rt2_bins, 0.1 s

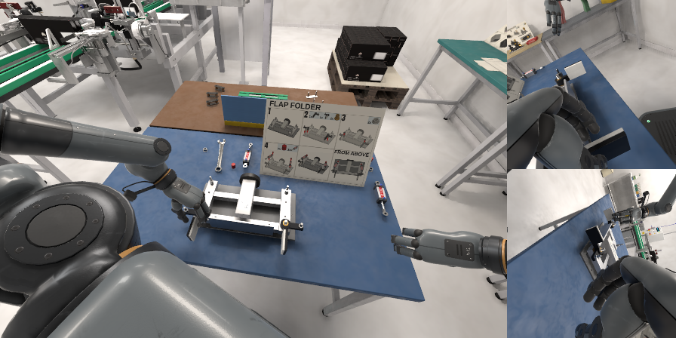R 474 -196 156, 47 18 -86, -38 93 -1, 28, tips 17 24 123, 26 70 125, 6 69 124, -13 41 67. L 264 342 98, -20 -11 -97, -39 92 -3, 28, tips 17 -24 123, 25 -69 125, 6 -69 125, -13 -41 66. Base. Head 31 49. Camera 117 41 657, 56 34 -76, 52 -86 0

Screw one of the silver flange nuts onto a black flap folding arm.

0 128 128 128 128 128 128 179 128 128 128 128 128 128 128 128 128 128 128 128 128 128 135 128 128 128 178 128 128 128 128 128 128 128 128 128 128 128 128 128 128 128 128 128
